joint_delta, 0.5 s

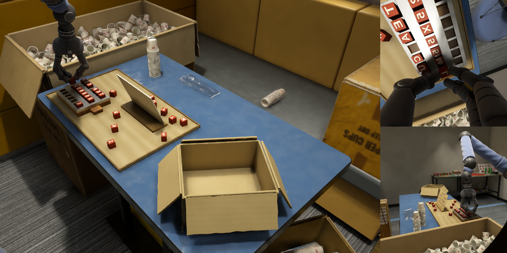R joints -26 132 10 118 -44 26 27, 639 -455 837, 3 15 -99, -44 89 12, 10, tips 0 -17 176, 15 20 178, -15 10 175. Torso joints 484. Base. Camera -432 -1117 1492, 77 13 -62, 16 -99 0

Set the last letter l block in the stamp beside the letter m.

R485501502496504497496490t500507497i500489496m500501500 B500500500
